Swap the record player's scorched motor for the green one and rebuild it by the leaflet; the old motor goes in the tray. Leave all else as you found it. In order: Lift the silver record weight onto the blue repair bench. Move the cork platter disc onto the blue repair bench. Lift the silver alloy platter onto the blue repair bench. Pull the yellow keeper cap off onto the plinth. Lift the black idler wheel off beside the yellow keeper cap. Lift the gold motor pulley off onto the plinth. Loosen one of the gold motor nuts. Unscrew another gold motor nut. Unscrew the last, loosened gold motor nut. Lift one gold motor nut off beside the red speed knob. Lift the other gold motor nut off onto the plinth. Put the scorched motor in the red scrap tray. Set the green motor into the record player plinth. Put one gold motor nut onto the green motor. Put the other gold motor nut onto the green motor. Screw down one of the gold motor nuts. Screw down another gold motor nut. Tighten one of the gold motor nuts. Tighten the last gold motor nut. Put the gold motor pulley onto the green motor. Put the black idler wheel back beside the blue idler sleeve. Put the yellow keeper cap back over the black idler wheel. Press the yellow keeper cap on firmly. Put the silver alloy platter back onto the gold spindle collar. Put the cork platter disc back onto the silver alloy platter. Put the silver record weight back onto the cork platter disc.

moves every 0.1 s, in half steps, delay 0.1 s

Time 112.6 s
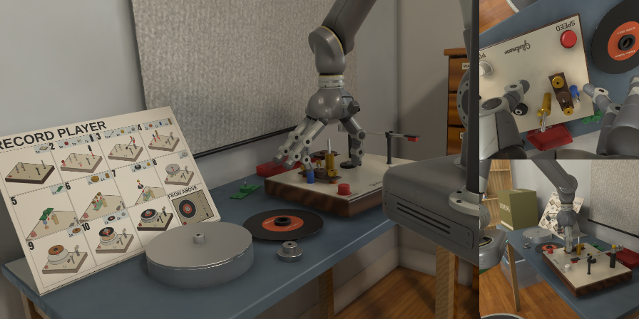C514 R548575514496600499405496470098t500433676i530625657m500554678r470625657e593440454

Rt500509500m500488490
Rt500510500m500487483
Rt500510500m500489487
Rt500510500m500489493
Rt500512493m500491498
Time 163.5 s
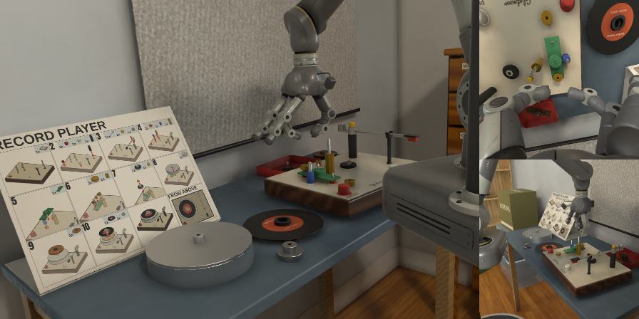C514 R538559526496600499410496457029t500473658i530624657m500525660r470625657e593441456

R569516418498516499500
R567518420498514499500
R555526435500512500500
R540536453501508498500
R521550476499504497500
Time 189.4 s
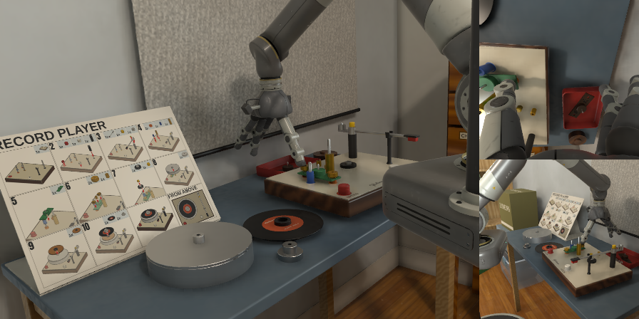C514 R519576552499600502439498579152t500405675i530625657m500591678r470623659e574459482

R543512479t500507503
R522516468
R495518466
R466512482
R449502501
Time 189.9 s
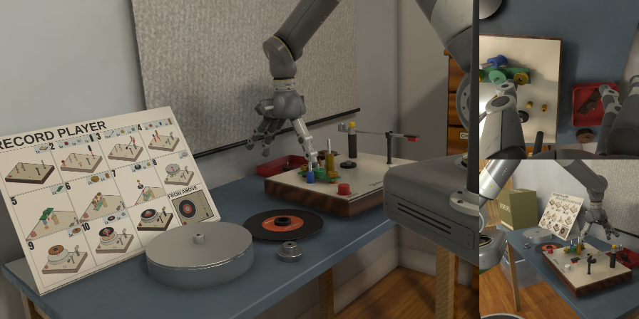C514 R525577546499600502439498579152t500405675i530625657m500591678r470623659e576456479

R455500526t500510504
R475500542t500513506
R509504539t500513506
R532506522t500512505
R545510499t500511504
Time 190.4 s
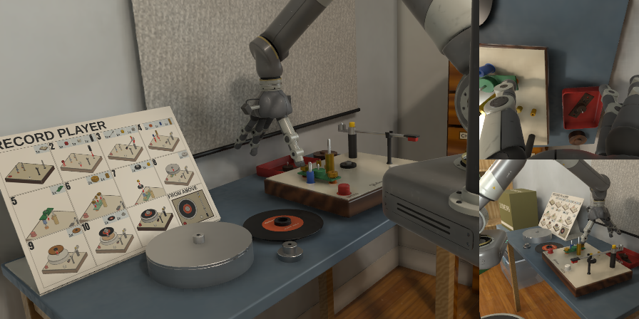C514 R519576552499600502440498580152t500408676i530625657m500591678r470623659e574459482

R543514479
R522518468t500505502
R497520467t500502501
R471518481t500501500
R455516501t500501500
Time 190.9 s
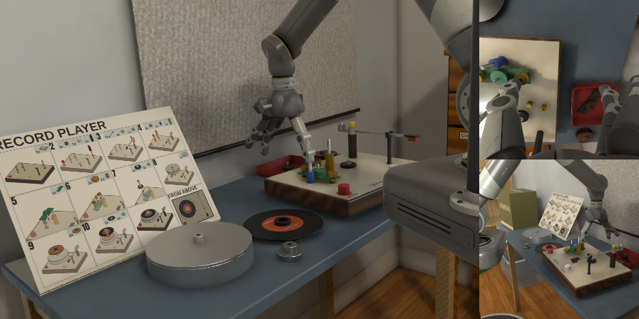C514 R524576546499600501439498579152t500412678i530625657m500591678r470623659e575456479

R458510523t500502501
R475506536t500504502
R505504534
R531504521t500507503
R545508499t500507503
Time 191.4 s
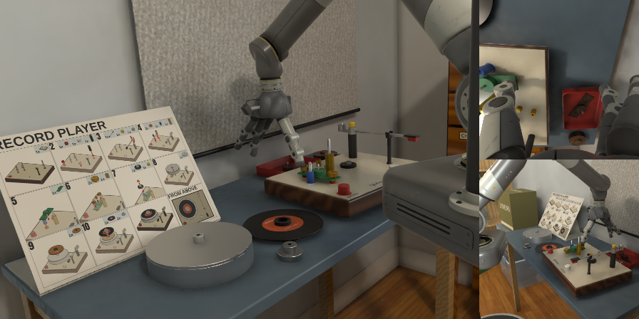C514 R519576552499600502439498579152t500406675i530625657m500591678r470623658e574459482

R543512479
R522516468
R497516467
R469514480t500503502
R451508502
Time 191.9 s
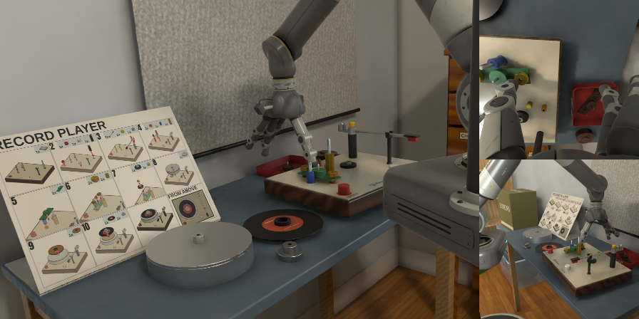C514 R523577546499600502439498579152t500405675i530625657m500591678r470623658e575456479

R455502526
R475500540t500511505
R508502539t500513506
R532506524t500512505
R545508499t500511504
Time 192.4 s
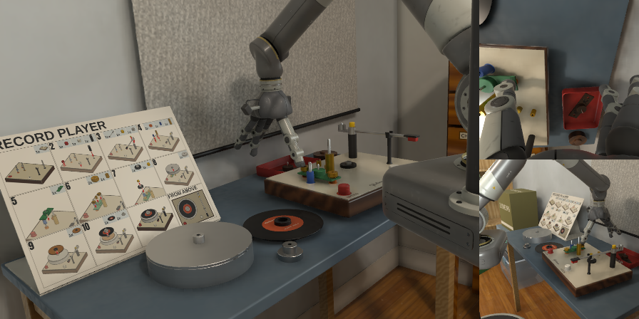C514 R519576552498600502440497580152t500406676i530625657m500591678r470623658e573459482

R543514479
R516516474t500506502
R491520478t500503501
R486520486t500501501
Rt500502501
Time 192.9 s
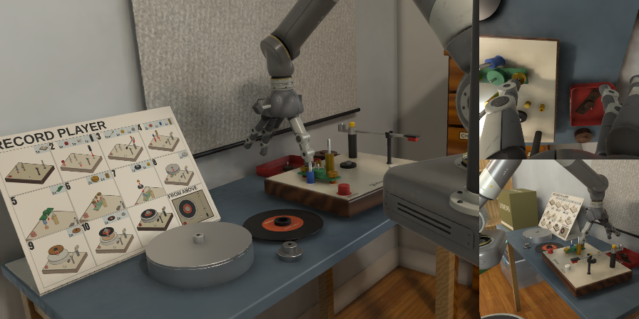C514 R524577548499600502439498579152t500410677i530625657m500591678r470623658e575456480

Rt500502502
hold
Rt500503501
Rt500503501
hold
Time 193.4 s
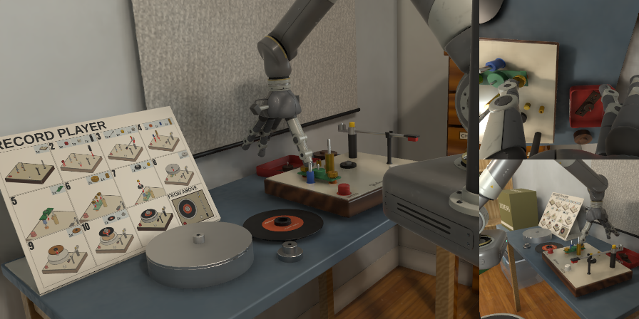C514 R523577548500600501439499579152t500409677i530625657m500591678r470623658e575457480

Rt500502501
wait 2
R481514493t500502501
R466512494t500502500e498500499
R466508513
R480504533
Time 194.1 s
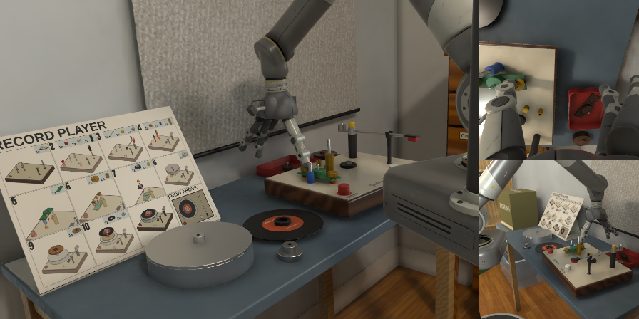C514 R519577547499600501438499579152t500404674i530625657m500591678r470623658e573459482

R506504532t500507503
R531504521
R545506499t500508504
R543512479
R522514468
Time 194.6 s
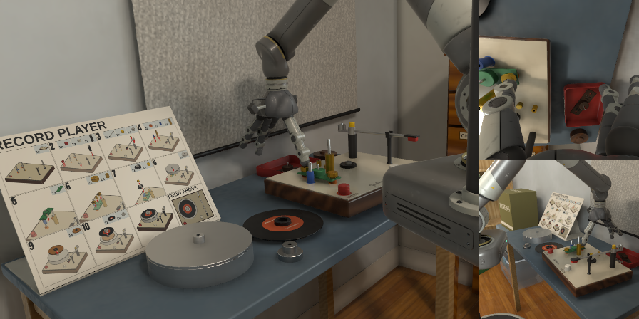C514 R524577551498600502440497580152t500408676i530625657m500591678r470623658e577457481

R497516467
R468514482
R449508499t500504502
R452506521
R474504537t500509504
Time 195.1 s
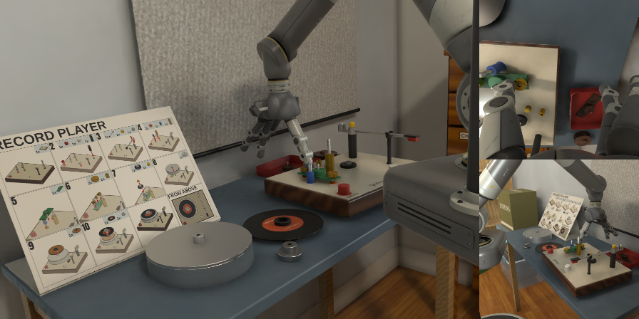C514 R519577547499600502438498579152t500403674i530625657m500591678r470623658e573458481

R507504534t500510505
R532504522t500511505
R544508501
R543512479t500508503
R522516468
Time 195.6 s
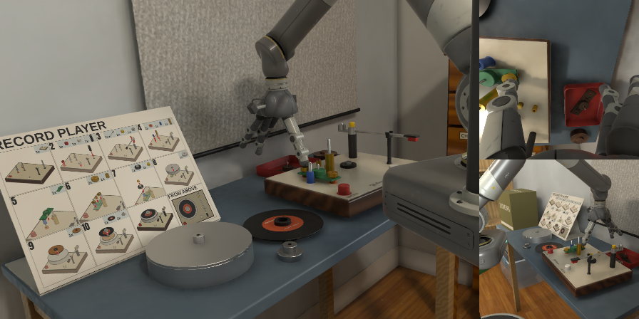C514 R523576551498600502440497580152t500410677i530625657m500591678r470623658e577457481

R497518467t500504501
R471518481t500501501
R453514500t500502501
R458506523
R476502538
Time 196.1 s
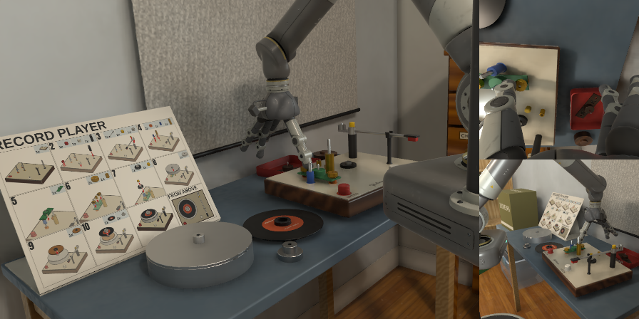C514 R518577548499600502439498579152t500404674i530625657m500591678r470623658e573458481

R506504536t500510504
R531506521
R545508499t500509503
R543512481
R518516474t500505502
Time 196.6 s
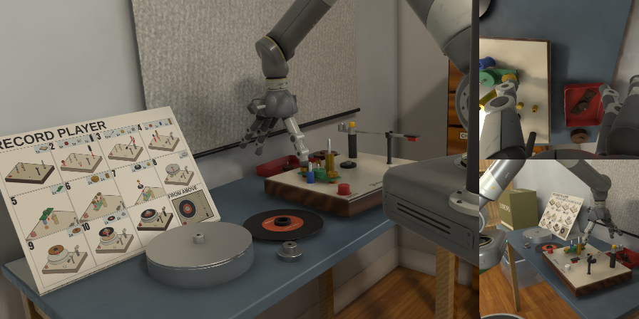C514 R523576551498600502440497580152t500411677i530625657m500591678r470623658e577457481

R491518478t500502501
R486518486t500500501
Rt500501501
R497516497t500502501
Rt500502501
